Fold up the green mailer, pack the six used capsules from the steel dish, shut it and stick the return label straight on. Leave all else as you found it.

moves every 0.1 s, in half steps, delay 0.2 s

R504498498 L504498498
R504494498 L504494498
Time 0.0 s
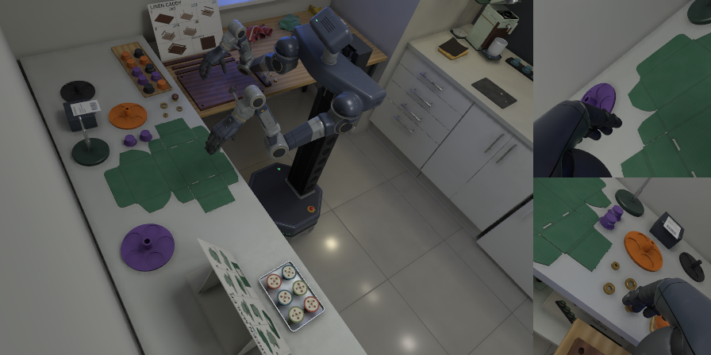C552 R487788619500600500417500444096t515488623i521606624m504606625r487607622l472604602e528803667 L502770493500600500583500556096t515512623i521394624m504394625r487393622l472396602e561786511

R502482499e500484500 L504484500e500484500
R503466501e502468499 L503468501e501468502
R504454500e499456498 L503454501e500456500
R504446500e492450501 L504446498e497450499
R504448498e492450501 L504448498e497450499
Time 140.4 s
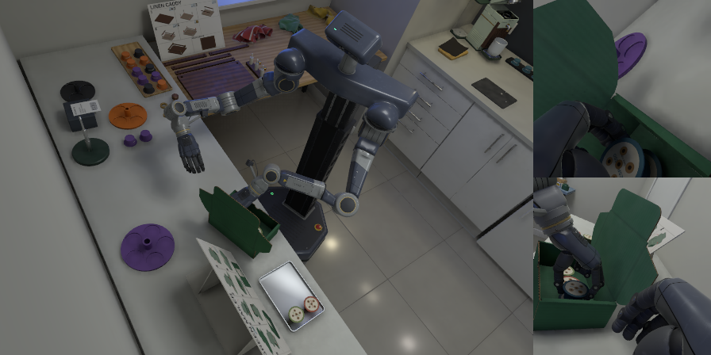C552 R484792478534591476527466410024t515527624i521567625m505566625r487567622l472569609e507782564 L520816444488599493584514553040t514481624i524425625m506427625r490457556l478458551e624776438

hold
Lt502490499
L504498500
L506498498
hold
L503498501
hold
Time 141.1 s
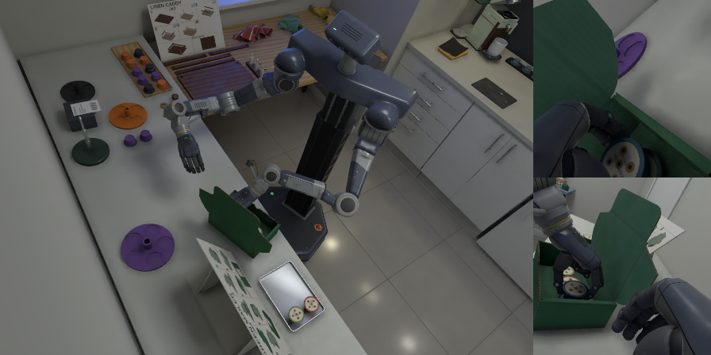C552 R484792478534591476527466410024t515527624i521567625m505566625r487567622l472569609e507782564 L520816443489599493584514553040t516481624i524425625m506427625r490457556l478458551e624776438

hold
Lt500495500i500502500m500502500
Lt500501500i500500501m500501500
Lt500501500i500499500m500499500
Lt500502500i500498500m500497500
Lt500503500i500496500m500496500
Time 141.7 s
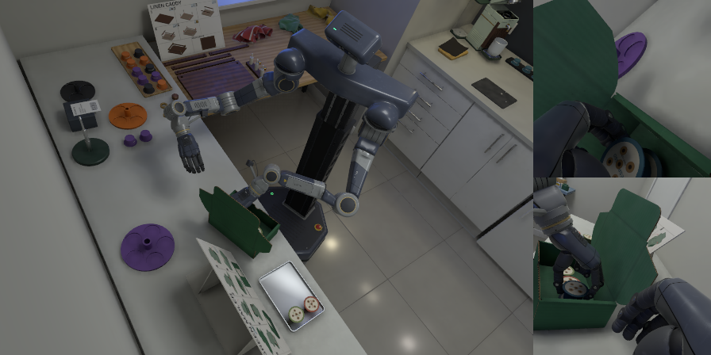C552 R484792478534591476527466410024t515527624i521567625m505566625r487567622l472569609e507782564 L520816444489599493584514553043t516483624i524424626m506426625r490457556l478458551e624776438

Lt500508500i500492500m500491500r500501502l500501501
Lt500514500i500486500m500485500r501503503l501503503
Lm500487500r500502506l500501504
Lr500501504l501501503
Ll500499504
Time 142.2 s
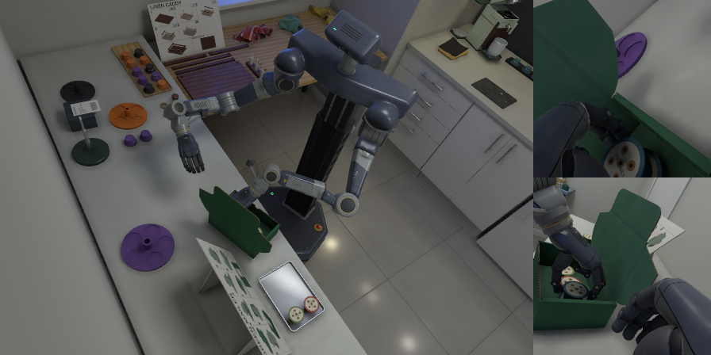C552 R484792478534591476527466410024t515527624i521567625m505566625r487567622l472569609e507782564 L520816444489599493584514553067t515494625i524411626m506413625r490459558l478461553e624776438

Lr500500502l501501504
Lr500500502l501501504
L503496501r500500502
Lr500500502l500500501
Lr500500502
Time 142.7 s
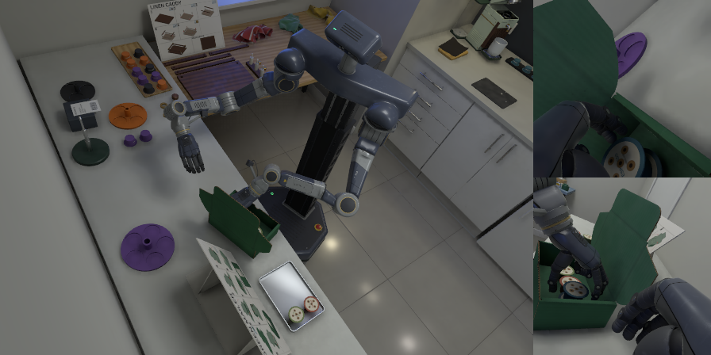C552 R484792478534591476527466410024t515527624i521567625m505566625r487567622l472569609e507782564 L520816444489599493584514553075t515498624i524408626m506408625r490460563l479461559e624776438

Lr500500502
L506474498
L509434496e494470481
L529424485e512468473
L562448467e552488475
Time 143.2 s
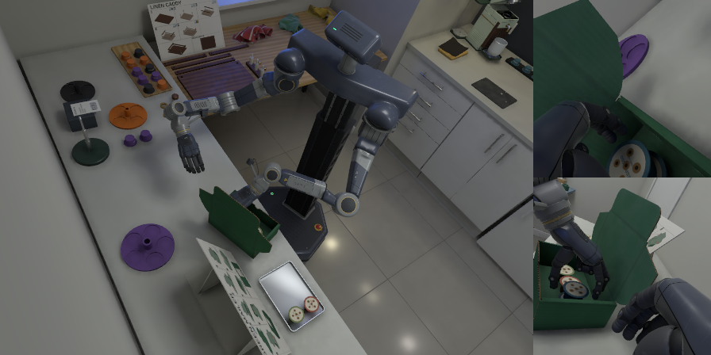C552 R484792478534591476527466410024t515527624i521567625m505566625r487567622l472569609e507782564 L521809443488599493584514553075t515498624i524408626m506408625r490460566l478461560e624774436

L584474453e582506482
L593486449e592510491
L593490449e595510498
L592490450e595504503
L591492448500498500500e591502509
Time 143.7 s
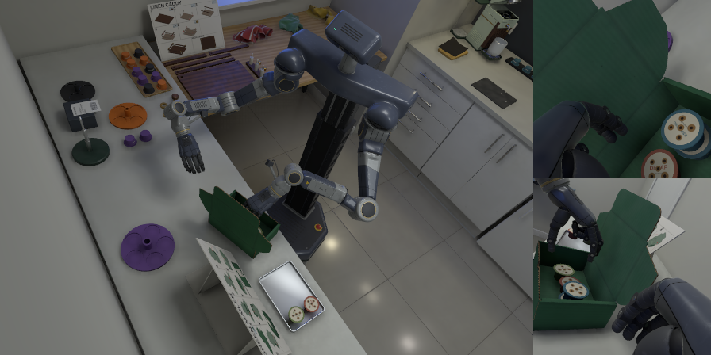C552 R484791478534591476527466410024t515527624i521567625m505566625r487567622l472569609e507782564 L542800431488599492584514553075t516498624i524408626m506408625r490460566l478461560e645774432

L587492445500494500500e584500514
L583494440502486499500e571500517
L575498433501476497500e553502516
L563500429499468498500e535504515
L555502431500466500500e523504512
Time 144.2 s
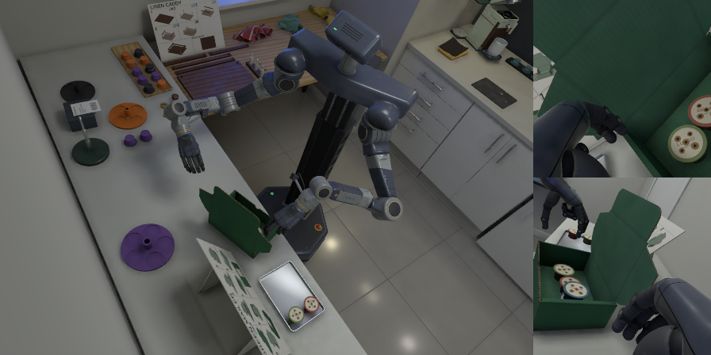C552 R484791478534591476527466410024t515527624i521567625m505566625r487567622l472569609e507782564 L565799415489599492578514561075t516498624i524408626m506408625r490460566l478461560e667775437

L551502430500464500500e514502507
L549502427499464498500e508500503
L548504420499464498500e502498499
L546506415500464500500e498496494
L544506409498464501500e493492490
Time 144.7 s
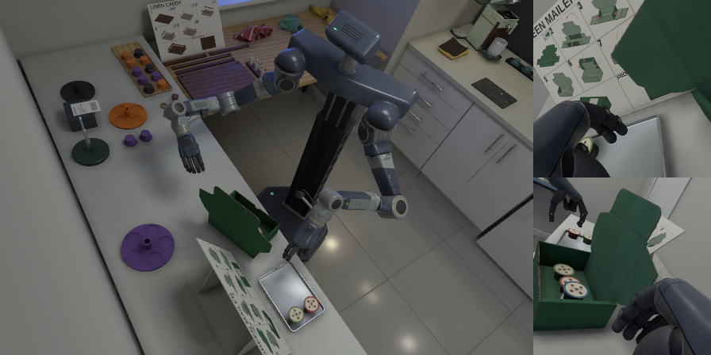C552 R484792478534591476527466410024t515527624i521567625m505566625r487567622l472569609e507782564 L579800394493599489553513584075t516498624i524408626m506408625r490460566l478461560e671775439

L541506408498466501500e487488486
L539508409500468500500e483488486
L539514414499470498500e480488485
L533524425497476499500e482494488
L527538441498484501500e485502496
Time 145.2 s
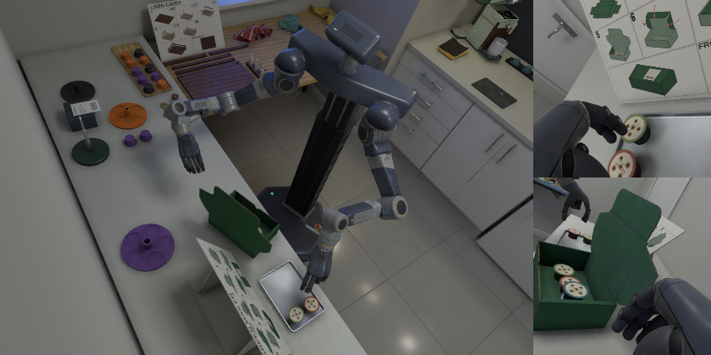C552 R484791478534591476527466410024t515527624i521567625m505566625r487567622l472569609e507781564 L591803369497599487524513596075t516498624i524408626m506408625r490460566l478461560e668772436

L520550456498492501500e488508503
L516556467e489512505
L511546480e493510503
L506520493
hold
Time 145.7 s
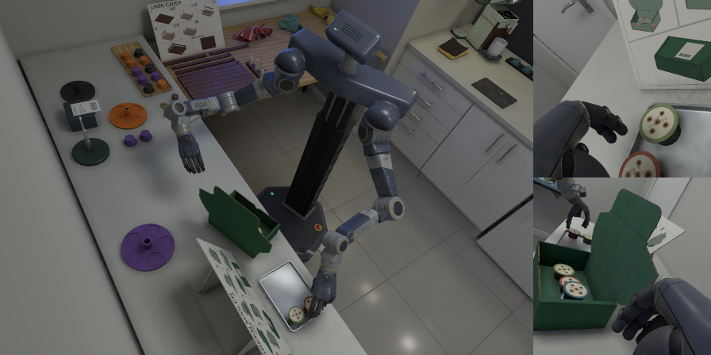C552 R484792478534591476527466410024t515527624i521567625m505566625r487567622l472569609e507782564 L596816356498599487516513598075t516498624i524408626m506408625r490460566l478461560e666774436

L501498502
hold
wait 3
L500498504
hold
L499498503
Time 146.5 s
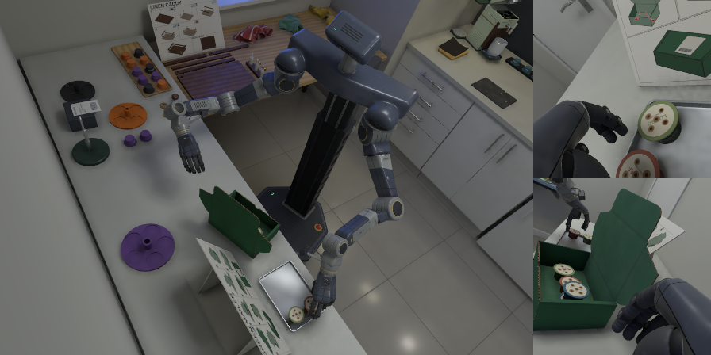C552 R484792478534591476527466410024t515527624i521567625m505566625r487567622l472569609e507782564 L596816356498599486517514598075t516498624i524408626m506408625r490460566l478461560e666774436

hold
hold
L503520501t499496500i500503500m500504500
L503538501t499495500m500505500
L503530503i500503500m500505500
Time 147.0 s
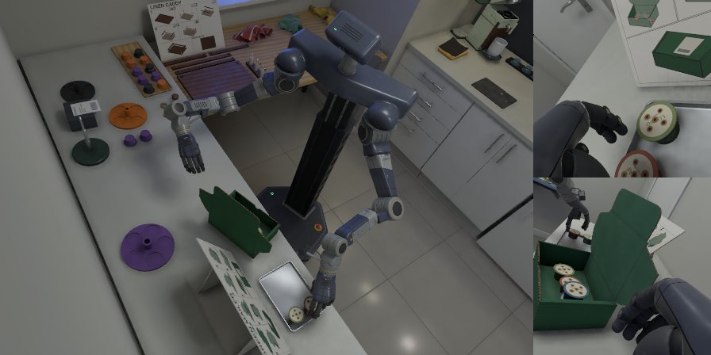C552 R484791478534591476527466410024t515527624i521567625m505566625r487567622l472569609e507782564 L596818356498599486517514598074t515497624i524408626m506409625r490460566l478461560e665775437

L503512501t500496500i500504500m500505500
Lt500496500m500505500
Lt500496500i500504500m500505500
Lt500496500i500504500m500505500
Lt500496500i500504500m500505500
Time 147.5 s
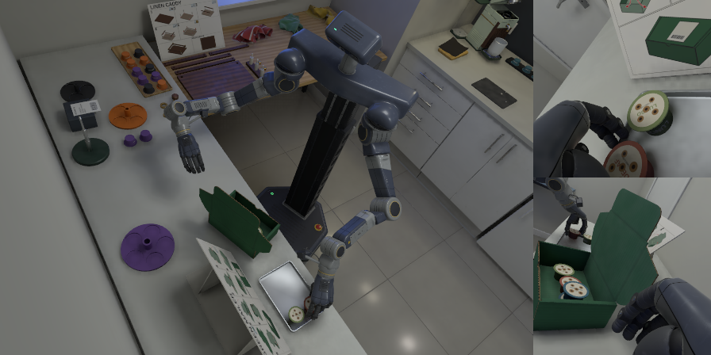C552 R484791478534591476527466410024t515527624i521567625m505566625r487567622l472569609e507782564 L596822356498599486517514598060t515491624i524414626m506418625r490460566l478461560e665777438

Lt500496500i500504500m500505500
Lt500496500i500505500m500505500
Lt500496500i500505500m500505500
L501496502t500502500i500505500m500499500
L501486502i500506500
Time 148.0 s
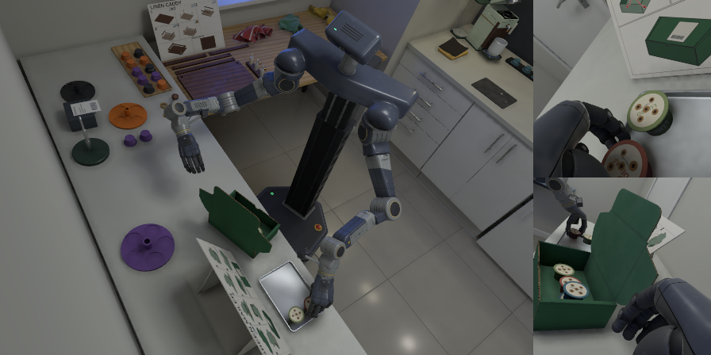C552 R484792478534591476527466410024t515527624i521567625m505566625r487567622l472569609e507782564 L596822356498599486517514598047t515485624i524421626m506425625r490460566l478461560e665777438

L501474502i500503500
L503452501t501494499m500504499
L501438502t501488499i499502499m500507499r500500497l501499498e504474483
L501458502t501486499i499504499m500508499
L502486504t500490499i499506499m500505499r500500497l501500497
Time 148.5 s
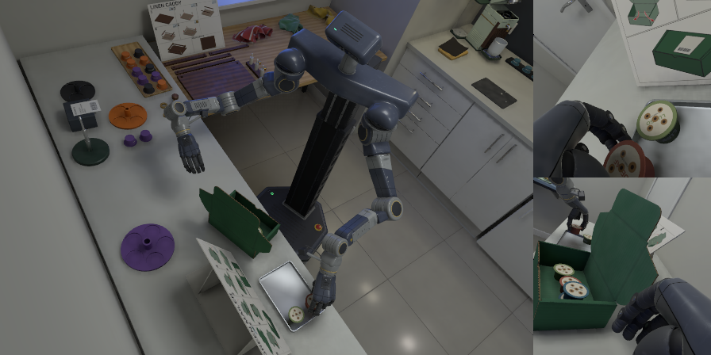C552 R484791478534591476527466410024t515527624i521567625m505566625r487567622l472569609e507781564 L596813356498599486517514598043t515484624i524425626m506427625r490460565l479461559e666774436

L501498502t500490499i500507499m500507499r500500497l500500498
Lr500500497l500500498
L499494507r500500497l500500498
L488468533500502500500m500506498r500500497l501499498
L477446562500506500500
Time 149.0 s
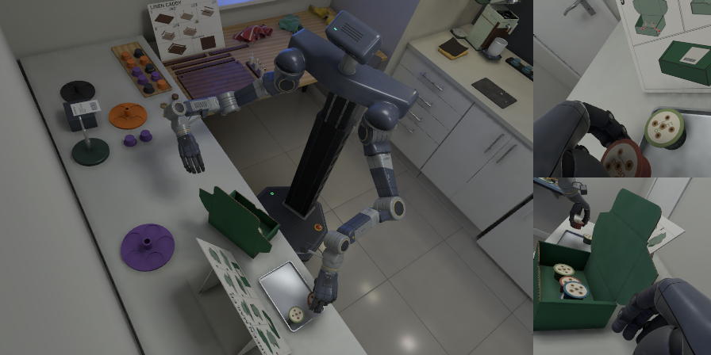C552 R484792478534591476527466410024t515527624i521567625m505566625r487567622l472569609e507781564 L596811357498599486517514598039t515482624i524427625m506428625r490460560l479460555e666773435

L468452581500516500500r500499498l500499498e512498502
L464472594500526500500e517504508
L461484597502532499500e514510513
L460490598502536499500r500499498l500499498e510510513
L460492598500536500500e508508509
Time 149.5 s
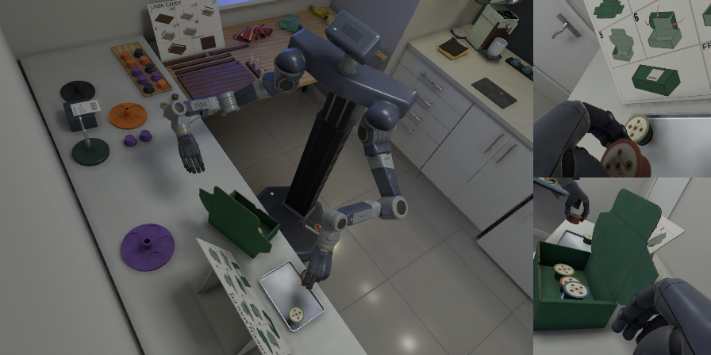C552 R484791478534591476527466410024t515527624i521567625m505566625r487567622l472569609e507781564 L586801378495599487534514593039t515482624i524428625m507428625r490459558l479459553e670774437

L459494596500536500500
L457494588502536499500r499498499
L454494581502536499500
L452496575502538499500e487494490
L450496572501536502500e483490486
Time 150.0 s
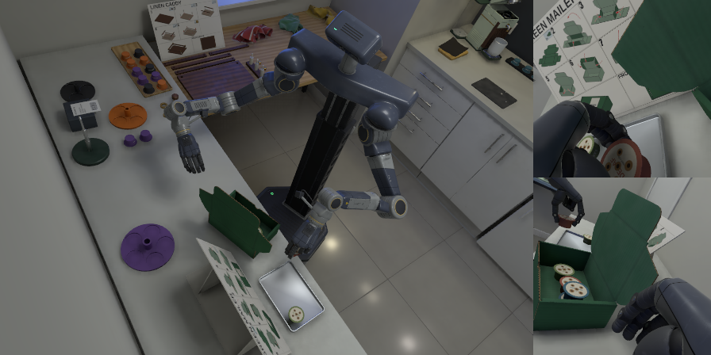C552 R484791478534591476527466410024t515527624i521567625m505566625r487567622l472569609e507782564 L574799403492599489563514576039t515482624i524428625m507428625r490457556l478458551e670776439

L443496570501534502500
L434496570500532500500
L422498562500522500500
L413502555501510502500e417492479
L408504550501504502500e407488481
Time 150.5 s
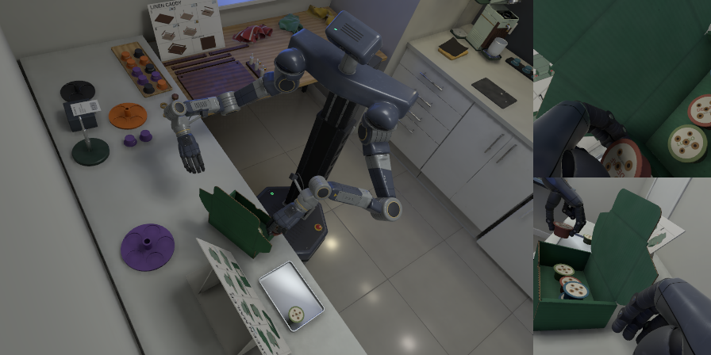C552 R484791478534591476527466410024t515527624i521567625m505566625r487567622l472569609e507782564 L556799422489599492583514554039t515482624i524428625m507428625r490457555l478458551e659774434

L411506545e405490491
L420522537e416500503
L434540529e438508512
L462556514
L490562502
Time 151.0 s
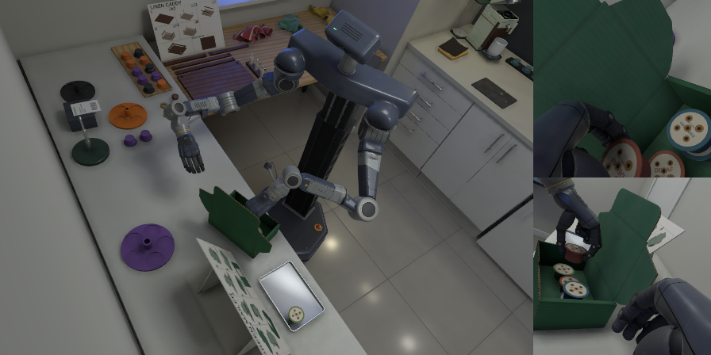C552 R484792478534591476527466410024t515527624i521567625m505566625r487567622l472569609e507782564 L532804433489599493584513552039t515482624i524428625m507428625r490457555l478458551e636773433

L503550497
L506530498
L504514500
hold
Lt499490499i499503500m499507498
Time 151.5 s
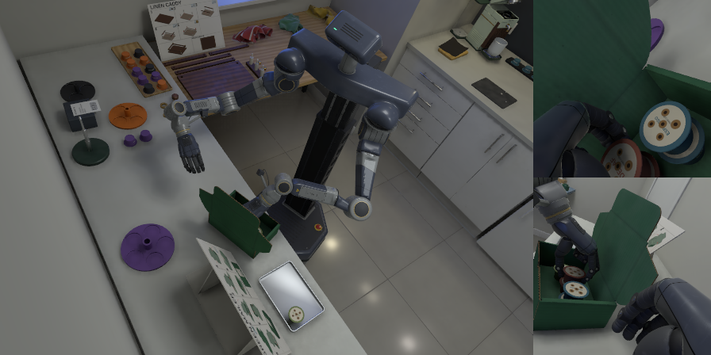C552 R484792478534591476527466410024t515527624i521567625m505566625r487567622l472569609e507781564 L531816433488599493584514553039t515482624i524428625m507428625r490457555l478458551e636778436

hold
hold
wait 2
L504498498
hold
hold
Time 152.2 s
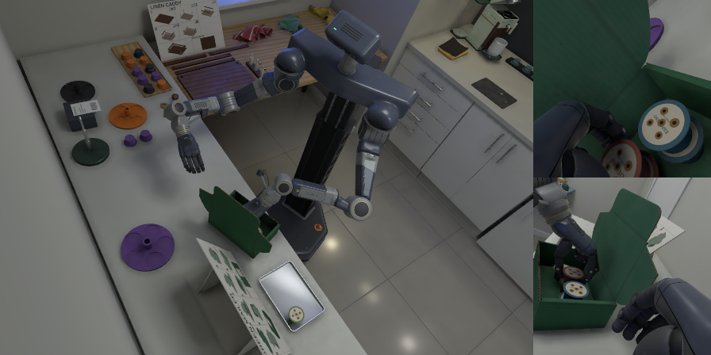C552 R484792478534591476527466410024t515527624i521567625m505566625r487567622l472569609e507781564 L531816433488599493584514553039t514482624i524427625m506428625r490457555l478458551e637778436

hold
Lt500495500i500502500m500503499
Lt501500500i500501500m500501500
L503498501t500501500i500499500m500499500
Lt500502500i500497500m500497500
Lt500503500i500496500m500496500
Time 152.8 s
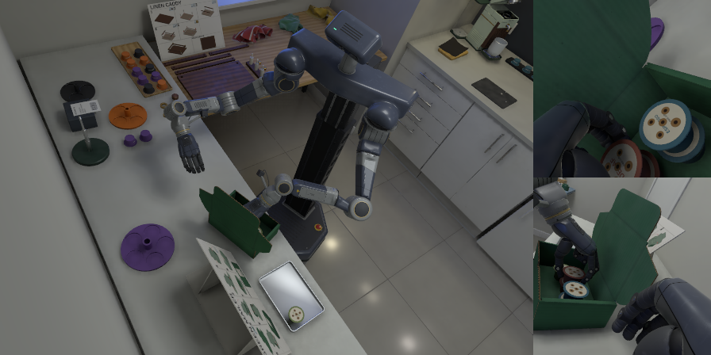C552 R484792478534591476527466410024t515527624i521567625m505566625r487567622l472569609e507781564 L531816433488599493584514553042t515484624i524427626m506427625r490457555l478458551e637778436

Lt500507500i500491500m500491500r500501502l500501501
Lt500515500i500484500m500484500r500502506l501503503
Lt500511500m500486500r500501504l500501504
Lr500503504l500501503
Lr500502504l500499504
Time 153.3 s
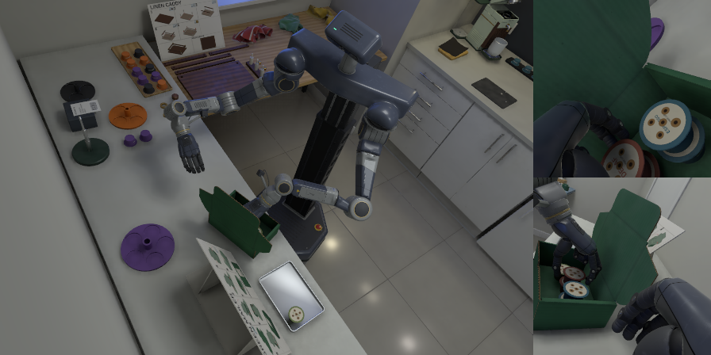C552 R484792478534591476527466410024t515527624i521567625m505566625r487567622l472569609e507781564 L531815433488599493584514553071t514497625i524410626m506411625r490459560l478460554e637778436

Lt501501500l501501504
L503498501l501501504
Lr500500502
Lr500499501
Lr500499501
L503496501r500499501
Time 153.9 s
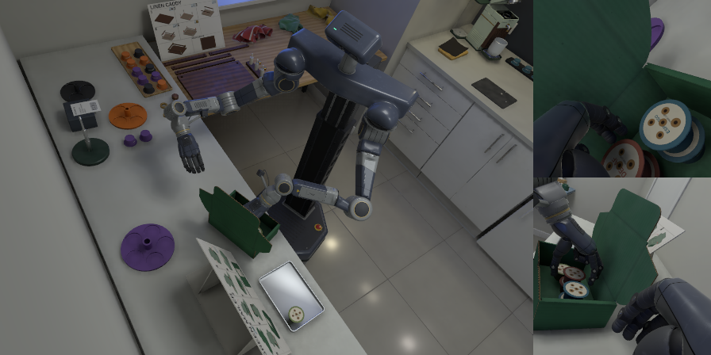C552 R484792478534591476527466410024t515527624i521567625m505566625r487567622l472569609e507781564 L531815433488599493584514553075t515499625i524408626m506408625r490460565l479461560e637778436

L504474500
L508434499e492468477
L528424490
L563446475
L590472466
L599482462e593502503
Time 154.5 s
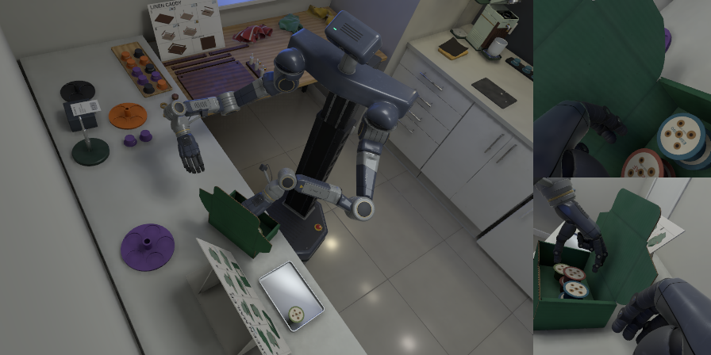C552 R484792478534591476527466410024t515527624i521567625m505566625r487567622l472569609e507782564 L535803431488599492584514553075t515499625i524408626m506408625r490460566l479461560e642774432

L595488457e590496507
L590490450499496498500e584496514
L584494442499492498500e575496518
L575498433502488499500e563496519
L567500423502486499500e548494516
